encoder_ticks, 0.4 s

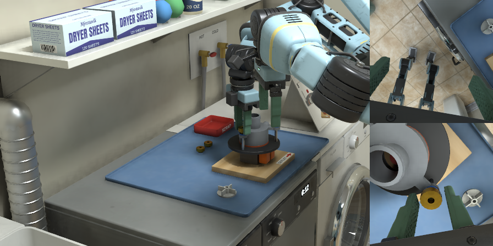R joints -14 125 37 116 -69 72 26, 438 -328 152, 0 0 -100, -32 95 0, 36. L joints 141 9 -85 87 -65 100 -99, 432 -20 306, 0 0 -100, 0 -100 0, 110. Torso joints 419. Base. Camera 735 1301 794, -8 -93 -35, -99 10 -5
1885,3467,2470,3369,1259,2872,2346,36,3648,2146,1086,3034,1307,3187,927,110,419,0,0,2048

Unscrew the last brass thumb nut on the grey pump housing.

1928,3504,2403,3367,1296,2827,2949,36,3649,2146,1087,3034,1307,3187,927,110,419,0,0,2048
